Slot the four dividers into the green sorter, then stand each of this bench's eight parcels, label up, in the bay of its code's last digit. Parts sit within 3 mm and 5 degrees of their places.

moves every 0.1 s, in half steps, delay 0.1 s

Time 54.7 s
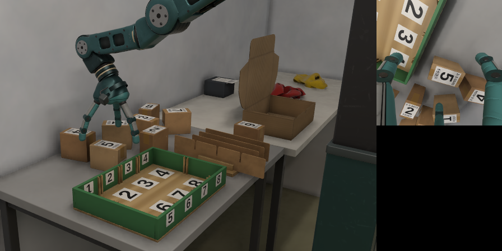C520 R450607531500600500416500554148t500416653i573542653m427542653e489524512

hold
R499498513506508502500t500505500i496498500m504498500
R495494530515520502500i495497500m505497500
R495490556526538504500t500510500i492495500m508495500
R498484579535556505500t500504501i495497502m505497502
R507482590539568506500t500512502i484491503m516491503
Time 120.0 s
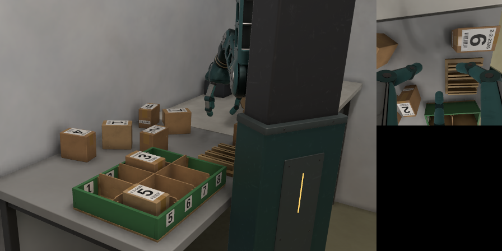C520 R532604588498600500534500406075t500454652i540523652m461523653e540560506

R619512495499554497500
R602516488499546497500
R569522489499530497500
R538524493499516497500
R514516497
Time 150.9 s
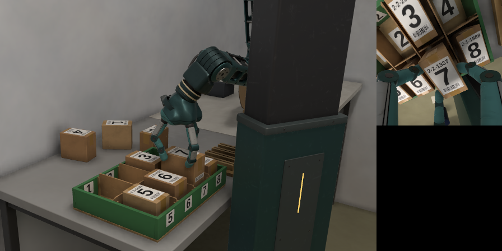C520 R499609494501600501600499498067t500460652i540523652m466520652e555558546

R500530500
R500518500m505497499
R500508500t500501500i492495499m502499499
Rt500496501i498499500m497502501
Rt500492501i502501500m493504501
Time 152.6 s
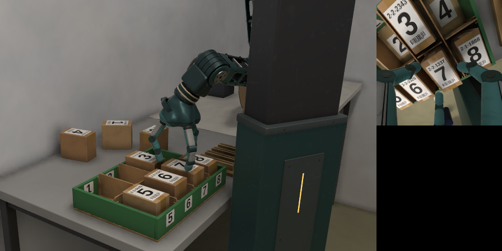C520 R498608498501600500600499491080t500452653i542524652m458524653e557557546

R477480597500564500500t500506499i492495499m508495499
R476492598500574500500t500501500i499499500m501499500
R475496596503580499500m501500500
R476498591503582499500t500499500
R477500589502582501500
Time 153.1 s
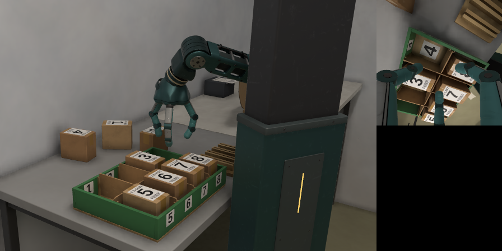C520 R492604523501600499575499434072t500455653i538522652m462522653e566557535

R478502588502582501500
R478502588503582499500
R477500589503582499500
R475500593503582499500
R472502601503582499500
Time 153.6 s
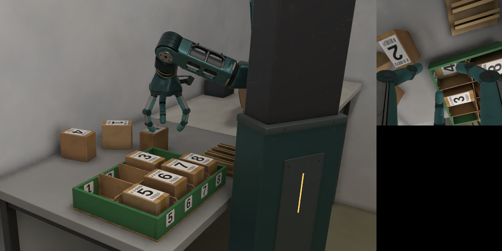C520 R486604546500600498511498401073t500455652i539523652m462522653e554561523

R472506608503580499500
R476512603503566499500
R477516589503548499500
R483520560503528499500
R491520532503514499500
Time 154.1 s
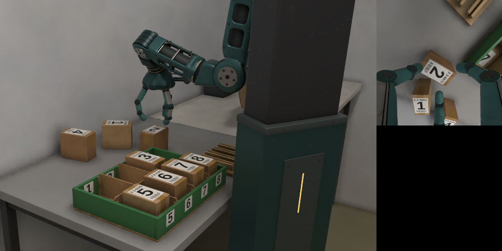C520 R479607571500600499455499411073t500455652i539523652m462522653e532562527

R498512511
hold
R500500500
hold
hold
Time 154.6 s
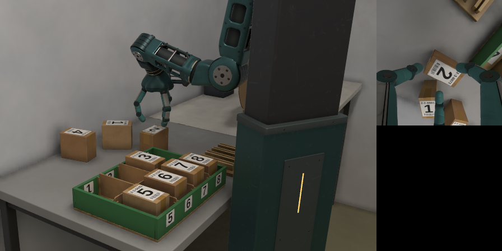C520 R479609573500600500452500412073t500455652i539523652m462522653e529561529

hold
R500516500t500502500i497498500m503498500
R501530503t500506500i493496499m507496499
R501538503t500501500i499500500m500500499
R499536502t500501500i499499500m502499500
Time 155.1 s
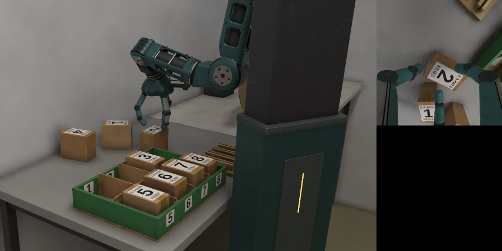C520 R479613573500600500452500412064t500459652i535520652m466520652e529561529

R500528500t500505500i496498500m503498500
R500516500t500505500i496498500m503498500
R500508500t500505500i496498500m504498500
Rt500505500i501500500m500500501
Rt500502499i497498499m503498499
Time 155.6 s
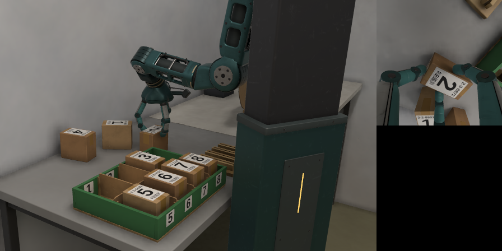C520 R479618573500600500452500412058t500463652i533519652m467519652e529561529

Rt500505499i492495498m508495498
Rt500506498i487493497m512493496
hold
Ri489494497
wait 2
R499498502
hold
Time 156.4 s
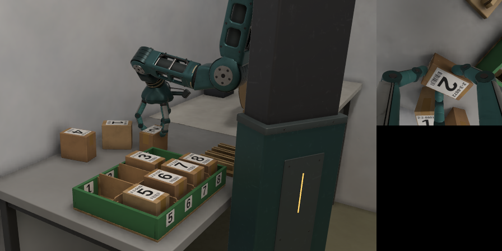C520 R479618573500600500452500412054t500466652i531518652m469518652e529561529

R500498500
hold
hold
R500478500500498500500
R499450502500490500500
R496416502500462500500
